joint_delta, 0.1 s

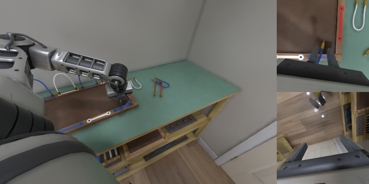R joints -2 134 6 132 -53 64 -109, 301 -290 1054, 0 0 -100, 56 83 0, 110. L joints 105 74 -122 128 -119 82 113, 372 355 911, 23 31 -92, 80 -59 0, 29. Torso joints 417. Base. Head 35 41. Camera 108 49 1298, 61 44 -66, 58 -81 0

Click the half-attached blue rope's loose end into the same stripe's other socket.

L469499487474473456489500 B500500500
